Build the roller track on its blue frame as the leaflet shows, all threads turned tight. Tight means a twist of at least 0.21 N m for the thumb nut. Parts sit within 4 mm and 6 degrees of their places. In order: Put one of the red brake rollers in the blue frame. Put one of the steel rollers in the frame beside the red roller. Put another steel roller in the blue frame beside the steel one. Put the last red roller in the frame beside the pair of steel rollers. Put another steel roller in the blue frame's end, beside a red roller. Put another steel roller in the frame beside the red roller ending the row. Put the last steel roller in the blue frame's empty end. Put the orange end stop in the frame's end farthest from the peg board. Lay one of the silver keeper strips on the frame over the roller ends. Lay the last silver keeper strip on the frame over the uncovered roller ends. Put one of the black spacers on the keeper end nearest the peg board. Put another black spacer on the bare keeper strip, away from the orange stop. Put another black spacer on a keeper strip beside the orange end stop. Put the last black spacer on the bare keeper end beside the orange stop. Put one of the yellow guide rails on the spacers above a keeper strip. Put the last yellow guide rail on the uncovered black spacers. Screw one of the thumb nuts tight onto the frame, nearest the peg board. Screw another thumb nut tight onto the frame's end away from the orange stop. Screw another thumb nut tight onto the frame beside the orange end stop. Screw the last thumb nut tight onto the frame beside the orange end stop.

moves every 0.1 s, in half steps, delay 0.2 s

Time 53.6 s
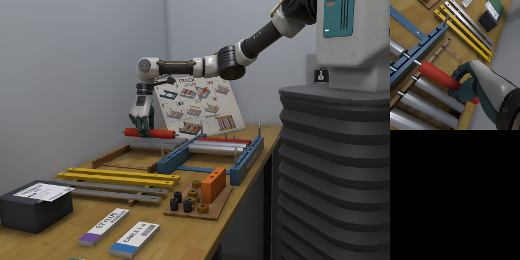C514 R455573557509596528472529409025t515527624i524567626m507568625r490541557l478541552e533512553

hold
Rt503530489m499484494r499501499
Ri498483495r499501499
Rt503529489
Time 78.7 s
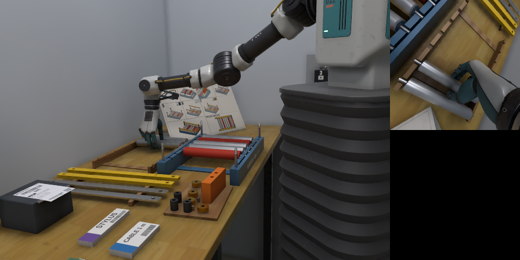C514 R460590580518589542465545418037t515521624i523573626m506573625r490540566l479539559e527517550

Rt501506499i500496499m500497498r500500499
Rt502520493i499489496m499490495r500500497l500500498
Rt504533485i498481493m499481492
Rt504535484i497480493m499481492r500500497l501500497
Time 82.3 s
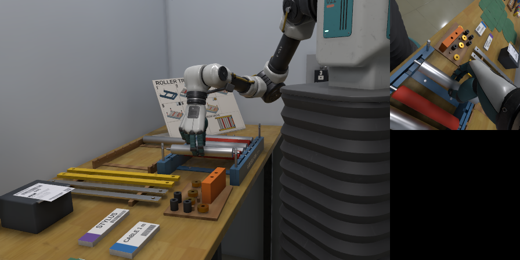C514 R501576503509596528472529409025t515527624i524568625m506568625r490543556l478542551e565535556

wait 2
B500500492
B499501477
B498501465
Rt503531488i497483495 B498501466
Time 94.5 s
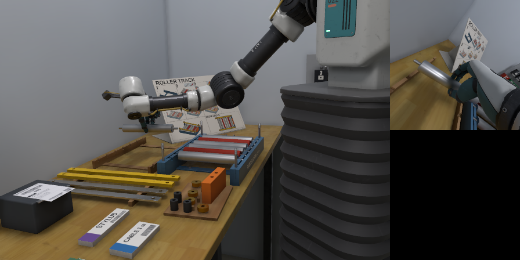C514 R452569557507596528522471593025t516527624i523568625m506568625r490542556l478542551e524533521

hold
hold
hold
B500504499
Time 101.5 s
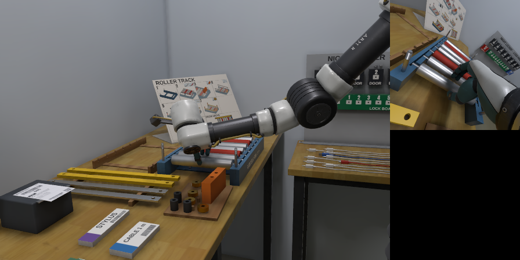C514 R501580499509596527533471590037t515521624i524573626m506573625r490540563l479539559e568535450

R516484439487432500500
R516494429485424497500
R513496426485422497500
R513496423485418494500
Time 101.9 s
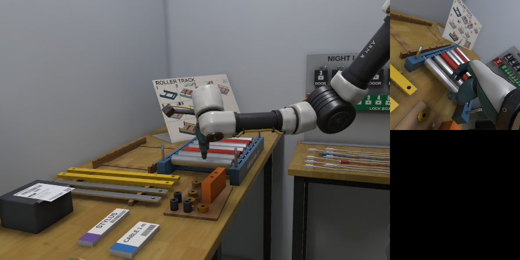C514 R503574490499597523498477597037t515521624i524573626m506573625r490540566l478539560e585541458

R512496424485418492500
R512496424487418490500
R510498426487420490500
R508498433489430491500
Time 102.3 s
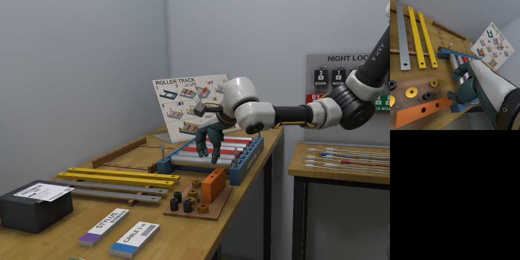C514 R506574474494599510445488582037t515521624i524573626m506573625r490540566l478539560e600540468

R506496445492442491500
R501498465495464494500
R500498484
R499498496
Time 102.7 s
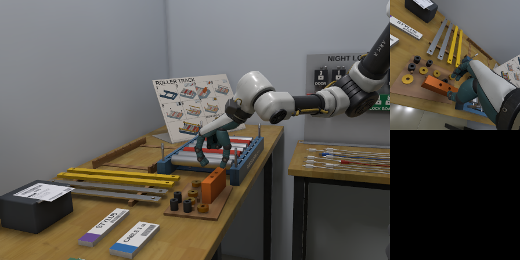C514 R508574461499600502411498546037t515521624i524573626m506573625r490540566l478539560e606534478

hold
hold
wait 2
R496498498
hold
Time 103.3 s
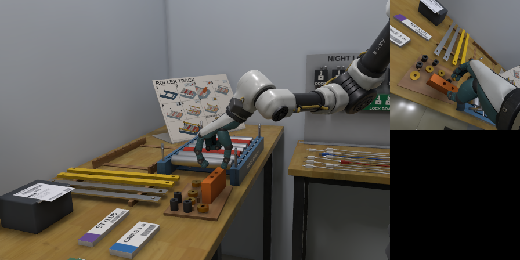C514 R508574459500600500409500541037t515521624i524573626m506573625r490540566l478539560e606533479

hold
hold
R502510499
R504522499
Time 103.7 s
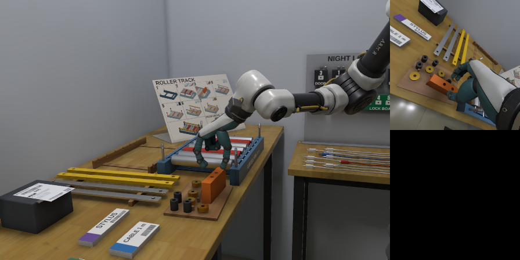C514 R508574459500600500409500541037t515521624i524573626m506573625r490540566l478539560e606533479

R504534499500500497500
R503538497
R500532497500500500500
R500520497
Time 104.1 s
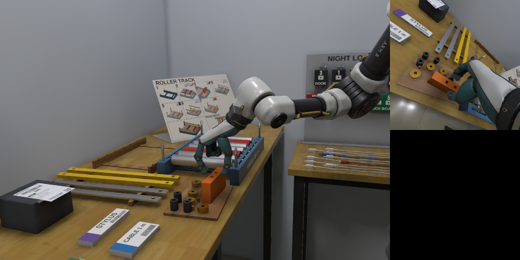C514 R508579459501600500409501541037t515521624i524573626m506573625r490540566l478539560e607536476

R500508497
hold
hold
hold
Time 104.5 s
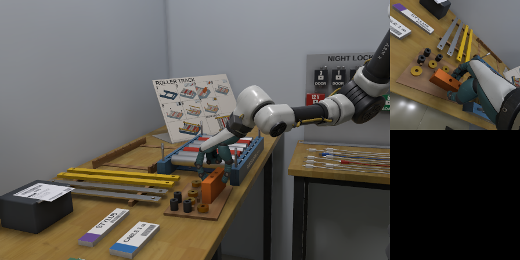C514 R508584459500600500409500541037t515521624i524573626m506573625r490540566l478539560e608538473

Rt500511500i500487500m500488500
hold
Rt500511500i500493500m500489500
Rt500499500i499498500m500499500
Rt501515495i498491497m499493496r500500499l500500499
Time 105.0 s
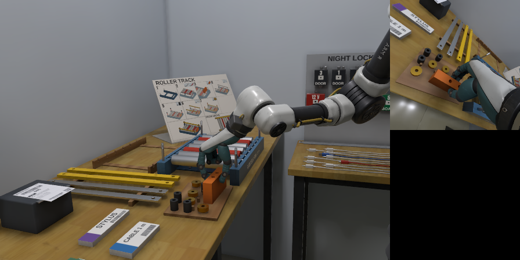C514 R508584459500600500409500541021t515527625i524563626m506564626r490540566l478539560e608538473

Rt503529489i497483494m499486493r500500497l501500497
Rt504537483i497480492m499483491
R500494497t505537483i497480492r500500497l501501497
R500484497t505537483i497479491m499482491r500500497l501500498
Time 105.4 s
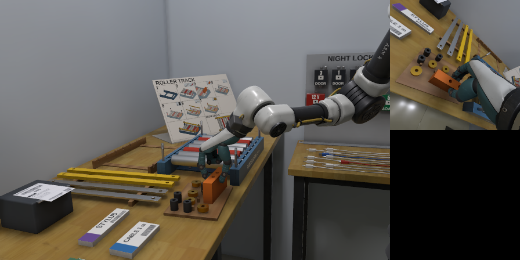C514 R508584459500600500409500541018t515529624i523562626m506562625r490540563l479539557e608538473

R500466497t504536484l500500498
R499444498t504534485i497480492m499483492r500500497l500500498
R499422498t504532486i497481493m500484493l500500498
R502418499t504530488i498482494m500485494r500501497l500501498
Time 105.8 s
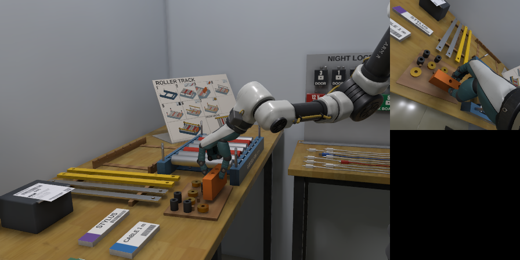C514 R508580459500600500409500541018t515529624i523562626m505562625r490540561l479540555e608537475

R502430499t503529489i499483494m500486494l500501498
R500452497t503527490l500501498
Rt502525490i497485494m500487494r500501499
Rt502524492i497486495m500488495l500501499
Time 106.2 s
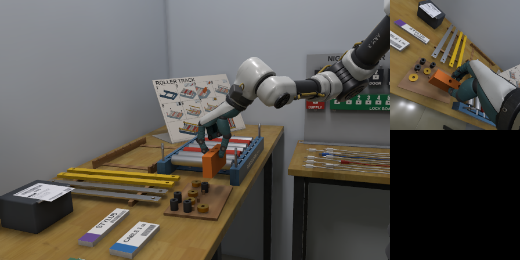C514 R508565460500600500409500541018t515529624i524562626m506563626r490540558l478541552e603525486

Rt502523492i498487495m499489495r500501499
R500496497t503524492m499488495r499501499
Rt503525491r499501499
Rt504527490i497486495r500502499
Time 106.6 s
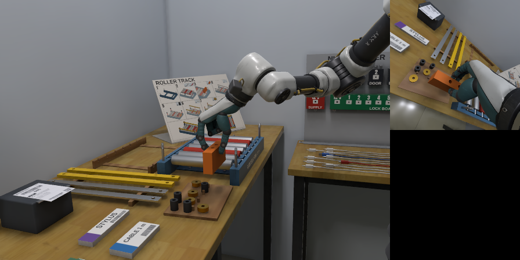C514 R508564459500600500409500541018t514528624i525561626m506562625r490542556l478542551e602522488

Rm499487494 B501494494
Rt504528490 B504484483
Ri497485495 B506473470
B508463461
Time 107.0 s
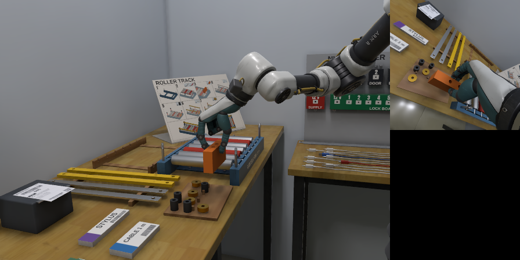C514 R509563463500600500410500543018t515529624i524561626m507562625r490543556l478542551e603522491

B509455453
B510449446
B510446443
B510447443
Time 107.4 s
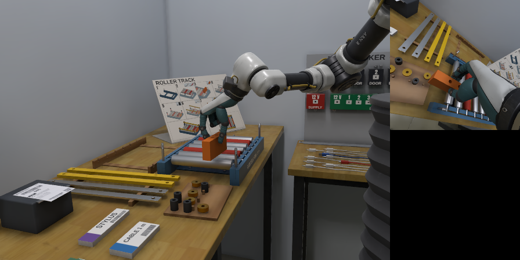C514 R511564491500600500415500552018t515529624i524561626m507562625r490543556l478542551e607522505

Rt504526490 B509451448
B508457453
B507465462
B505475473
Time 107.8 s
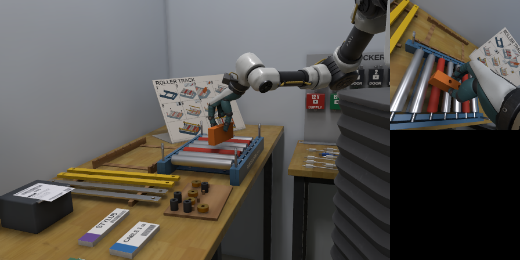C514 R519564529500600500424501565018t515529624i524561626m507562625r490543556l478542551e617522527

B503486485
Rt504527490
hold
hold
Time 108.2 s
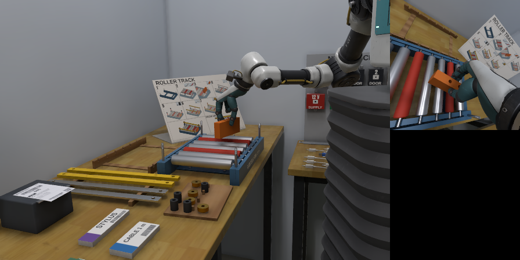C514 R526564544500600500429500570018t515529624i524562626m507562625r490543556l478542551e623523537

hold
hold
hold
hold
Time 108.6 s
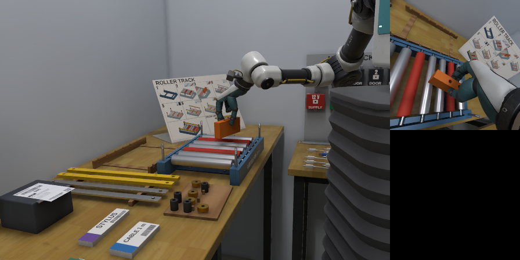C514 R526564543500600500429500570018t515529624i524562626m507562625r490543556l478542551e624522538

hold
hold
R504496515501488486500
R510498533502476472500
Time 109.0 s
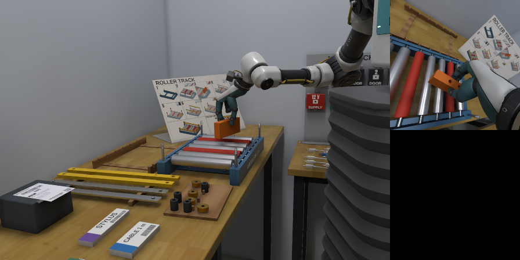C514 R526564543500600500429500570018t515529624i524562626m507562625r490543556l478542551e623522538

R514498554503464458500
R518498561501454452500
R522496563497448450500
R524496559491444452500
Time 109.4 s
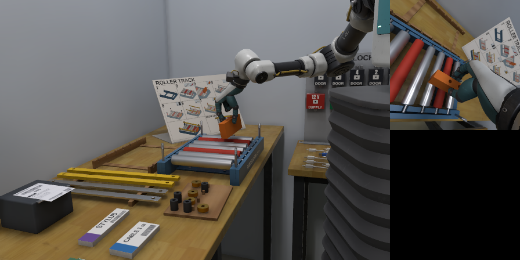C514 R530564553526597504417520552018t515529624i524562626m507562625r490543556l478542551e619510546

R523498552485440460500
R522498547480436467500
R519498541475434477500
R516498534470434483500
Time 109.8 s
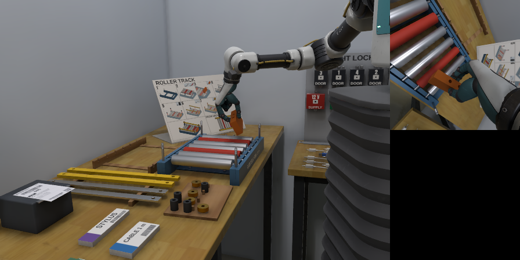C514 R535564564548587510413546518018t515529624i524562626m507562625r490543556l478542551e614508547

R512496529468434493500
R508494525466434500500
R503492519467434510500
R498494513467436520500
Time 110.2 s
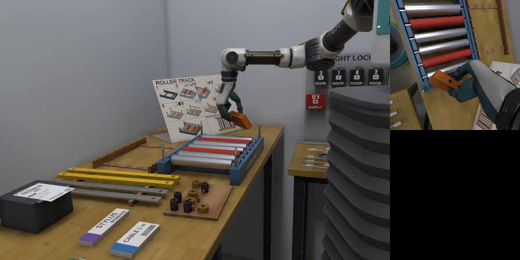C514 R538564571550585515421552468018t515529624i524562626m507562625r490543556l478542551e607508547

R493494511469440529500
R488494508469442534500
R484496503471444540500
R483504501475450542500
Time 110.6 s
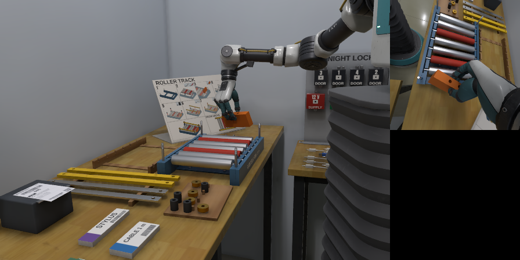C514 R536564575530595512438529427018t515529624i524562626m507562625r490543556l478542551e602507547

R487520500482464534500
R493532498488478520500
R498524494495488510500
hold
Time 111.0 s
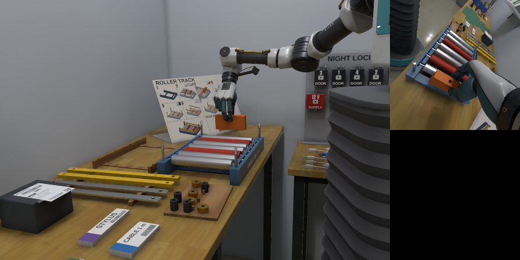C514 R531568575502600501459502409018t515529624i524562626m507562625r490543556l478542551e595508545

hold
hold
hold
hold
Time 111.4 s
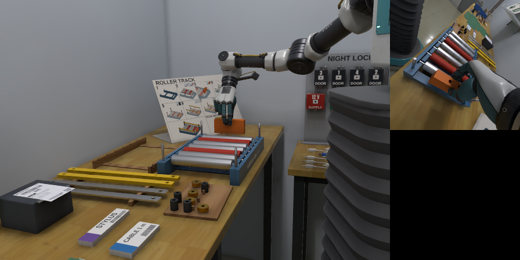C514 R531570575500600500463500407018t515529624i524562626m507562625r490543556l478542551e592509543

R506494495
hold
hold
hold
R502498496500502500500
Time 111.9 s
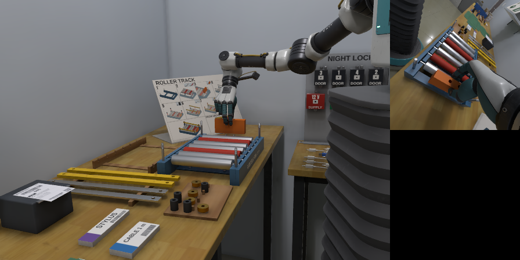C514 R531570575500600500462500407018t515529624i524562626m507562625r490543556l478542551e593509543

R499504496497502500500
R499512496
R500518494
R503522495
